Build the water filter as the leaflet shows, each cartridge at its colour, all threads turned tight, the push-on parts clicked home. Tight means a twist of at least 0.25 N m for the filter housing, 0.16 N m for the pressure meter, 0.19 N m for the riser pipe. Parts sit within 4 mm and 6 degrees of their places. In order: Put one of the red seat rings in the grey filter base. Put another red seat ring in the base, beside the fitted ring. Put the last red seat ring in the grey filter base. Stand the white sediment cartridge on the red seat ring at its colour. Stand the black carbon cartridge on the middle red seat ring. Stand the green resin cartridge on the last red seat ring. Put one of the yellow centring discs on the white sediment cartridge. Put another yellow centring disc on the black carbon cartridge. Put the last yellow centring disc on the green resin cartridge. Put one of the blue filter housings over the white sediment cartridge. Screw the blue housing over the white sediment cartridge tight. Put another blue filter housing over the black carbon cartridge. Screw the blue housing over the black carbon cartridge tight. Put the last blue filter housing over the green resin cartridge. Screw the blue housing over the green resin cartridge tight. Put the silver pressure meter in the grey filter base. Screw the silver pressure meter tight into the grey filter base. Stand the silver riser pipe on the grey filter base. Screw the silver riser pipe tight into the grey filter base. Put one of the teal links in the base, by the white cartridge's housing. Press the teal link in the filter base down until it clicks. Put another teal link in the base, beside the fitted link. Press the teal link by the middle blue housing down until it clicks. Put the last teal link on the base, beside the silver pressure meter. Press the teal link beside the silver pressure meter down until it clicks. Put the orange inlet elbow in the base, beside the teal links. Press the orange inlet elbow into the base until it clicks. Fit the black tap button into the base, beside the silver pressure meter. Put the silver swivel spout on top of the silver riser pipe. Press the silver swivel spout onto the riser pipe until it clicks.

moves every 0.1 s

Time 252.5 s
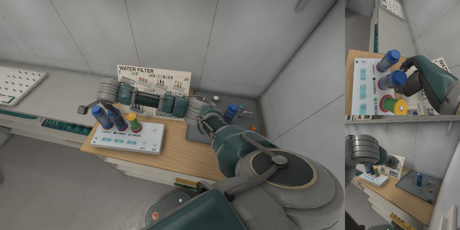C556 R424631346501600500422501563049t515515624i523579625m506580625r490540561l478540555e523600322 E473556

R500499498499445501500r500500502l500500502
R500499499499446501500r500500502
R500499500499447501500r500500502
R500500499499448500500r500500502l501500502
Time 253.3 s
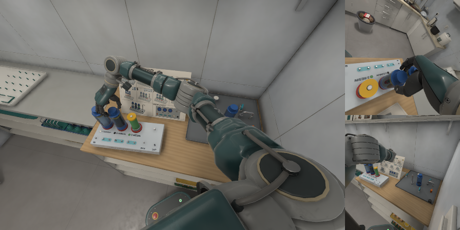C556 R425631345500600499431499428050t515514624i523579625m506579625r490540566l479539559e514587328 E473556

R500499497500447500500
R501498497500462500500
R501498497500482500500
hold
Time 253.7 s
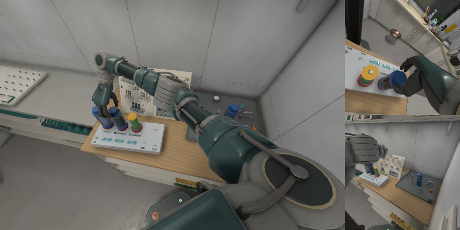C556 R426631345499600499467499406050t515514624i523579625m506579625r490540566l479539559e498578325 E473556

hold
R501500499500500499500
hold
hold
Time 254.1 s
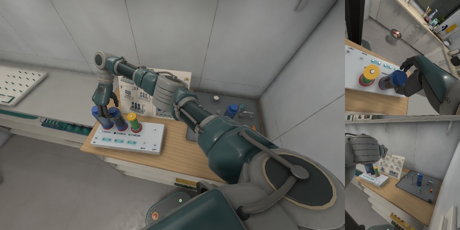C556 R426631346500600499467499405050t515514624i523579625m506579625r490540566l479539559e496578324 E473556

Rt500504500i500496500m500497500
R500500498t500510500i500491500m500491500
Rt500512500i500488500m500489500
Rt500507500i500493500
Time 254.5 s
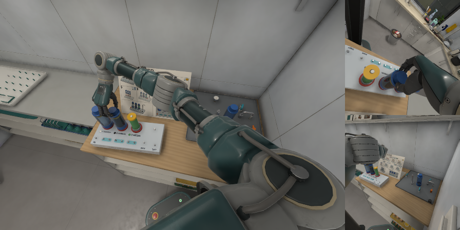C556 R425631346500600499467499405035t515522625i524571626m506572625r490540566l479539559e496578324 E473556

Rt500503499i500499499m500500499
R500500499501504500500t501510497i499497498m500498498r500500498l500500498
R500500499501520500500t501517496i499494498m500495498r500500497l501500497
R499500498501538500500t501515497
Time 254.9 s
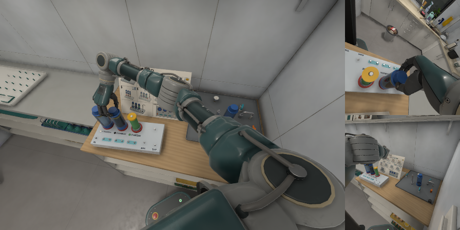C556 R426631346500600500452500412034t515523624i524571625m506572625r490540563l479540557e500580326 E473556

R499499498500550501500t501515497i499492499m500492499r500500497l501501498e556527509
R499499499500554501500t501515497i499491499m500492498r500500497l500500498
R498499499500554501500l500500498
R498500499500553501500i499491498r500500497l500500498
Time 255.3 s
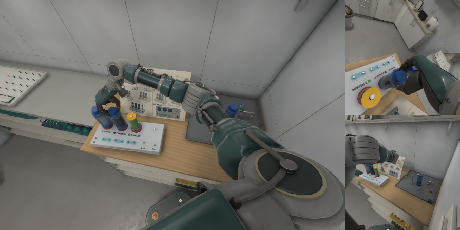C556 R425631346500600500406500467033t516523624i524570625m507571625r490540560l479540555e521590328 E473556

R498500499500553501500e525520492
R498500499500553501500r500501497l500501498
R498500500500554500500
R498499500501554500500e492518488
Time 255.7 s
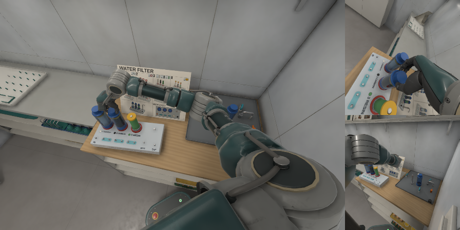C555 R424631346500600499408500538033t516522624i524570625m507571625r490541557l479541552e528597325 E473556

R498499500501555500500r499501499l500501498
R499499500501555500500
R499499500501556500500e464506488
R499499500501556500500t502517496i499493499m499494498r500502499
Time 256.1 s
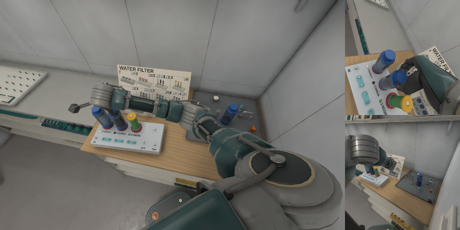C555 R424631346499600499451500587033t515522624i524570625m507571625r490541557l478542551e518603319 E473556

R500499499501556499500
R500499499500555499500e449497481
R500499498500540499500
R500499498501520499500
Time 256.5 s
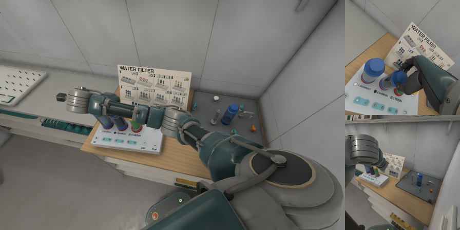C555 R425631346499600500521500598033t514523624i524570626m506572625r490543556l478542551e502603313 E473556

hold
hold
hold
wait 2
R501498499
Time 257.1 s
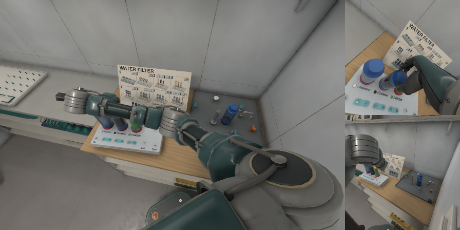C555 R425631346499600500523500597033t514523624i524570626m506572625r490543556l478542551e501603312 E473556

R501497499t504516496
hold
hold
Rt502511498i499495499m500496499
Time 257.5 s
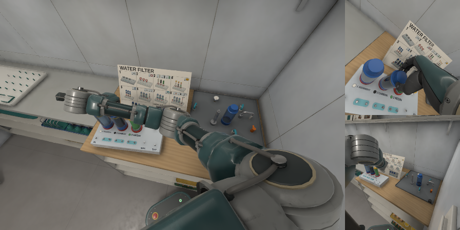C556 R425631346500600500522500597033t516523624i524570626m506571625r490543556l478542551e501603312 E473556

Rt500503500i500499500m500499500
Rt499499500i500501500m500501500
R500498499500497500500t500499500i500501500m500502500
R500499499500479499500t500499500i500502500m500502500
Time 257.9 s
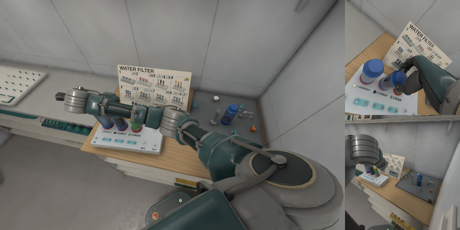C555 R425631346499600500519500598037t516520625i524572626m506573625r490543556l478542551e501603312 E473556

R500500500500459499500t500498500i500503500m500503500
R501501500499448499500t500494500i500508500m500507500r500499502l500499501e547499521
R501501500499445500500t499493500m500505500r500497503l501498505
R500500499499445500500t499495500r500499505l500499504
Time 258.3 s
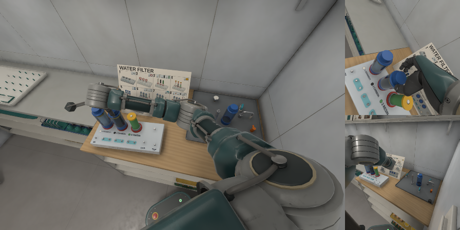C556 R424631346500600500451500587050t515515625i524579626m506579625r490541558l478540553e516602319 E473556

R500500498500444500500t500498500r500499503l501498504
R500500497500444500500r500500502l500499504
R500500498499445501500t500501500r500500502l501499504
R500500499499446501500i500499500r500500502
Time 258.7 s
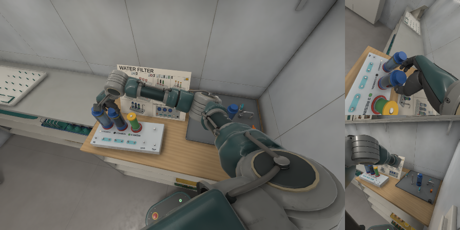C556 R425631346501600500408501538051t515514625i524580626m506579625r490541562l478539558e527597325 E473556

R500500499499447500500r500500502
R500500498499448500500r500500502l500500501
R500500498499448500500r500500502
R501500498499447500500r500500502
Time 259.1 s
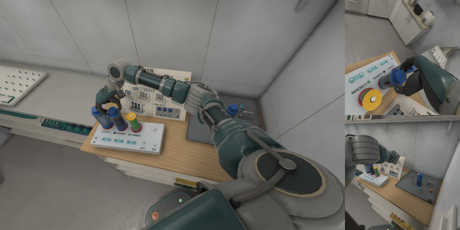C556 R425631346501600500409501459050t515514625i524579626m506579625r490541564l479539559e523590328 E473556

R501499498499445500500
R500499497499445500500r500499501
R500499497499447500500
R501499497500462500500
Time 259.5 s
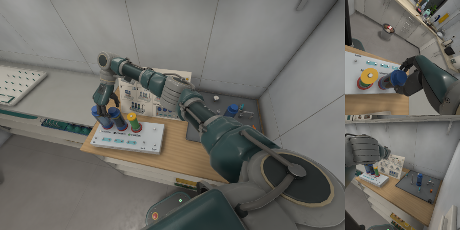C556 R425631346499600499460499408050t515514625i524579626m506579625r490540566l479539559e502581326 E473556

R502499497500482499500
hold
R502500499
R500499499501500500500
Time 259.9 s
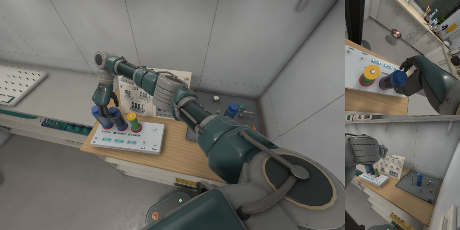C556 R426631346500600499467499406050t515514625i524579626m506579625r490540566l479539559e496578325 E473556

hold
hold
Rt500504500i500495500m500496500
R499499498t500510500i500489500m500490500
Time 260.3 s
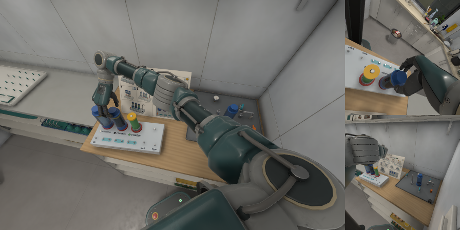C556 R426630346500600500467500405046t515516625i524576626m506577625r490540566l479539559e497578325 E473556

Rt500512500i500487500m500488500
Rt500510500i500493500m500493500
Rt500501499i499496499m500499499
R500500499500504500500t500508498i499494498m500497498r500501499l500500499
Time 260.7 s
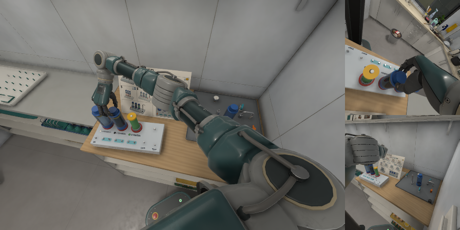C555 R425630346500600500467500405035t515521625i525570626m506572626r490540566l479539559e496578325 E473556

R500500499500519500500t501514496i498491497m500493497r500500497l501500497
R499500499500537500500t501518495i498489497m500491497e544520511
R499500499501549501500r500500497l501501497
R499499499501553501500t501517496r500500497l501501497
